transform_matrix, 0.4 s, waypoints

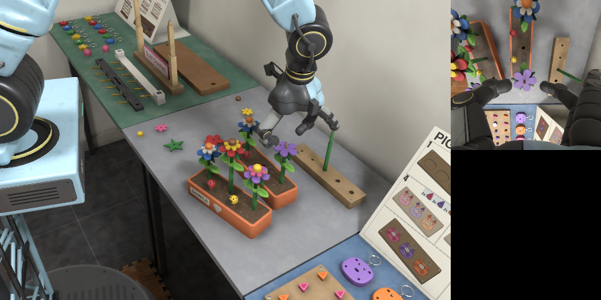R 628 3 189, 2 14 -99, 96 28 6, 52, tips 0 -38 161, 30 120 162, 0 37 164, -30 118 163. Camera 276 -736 794, 21 75 -63, 97 -25 2
matrix: -0.290 0.957 0.017 0.628 0.948 0.285 0.140 0.003 0.129 0.057 -0.990 0.189; gripper: 0.052; thumb: 0.000 -0.038 0.161; index: 0.030 0.120 0.162; middle: 0.000 0.037 0.164; ring: -0.030 0.118 0.163

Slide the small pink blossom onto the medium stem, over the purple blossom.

matrix: -0.197 0.980 0.023 0.580 0.975 0.193 0.111 0.069 0.104 0.044 -0.994 0.199; gripper: 0.043; thumb: 0.000 -0.033 0.158; index: 0.030 0.125 0.157; middle: 0.000 0.032 0.160; ring: -0.030 0.124 0.157
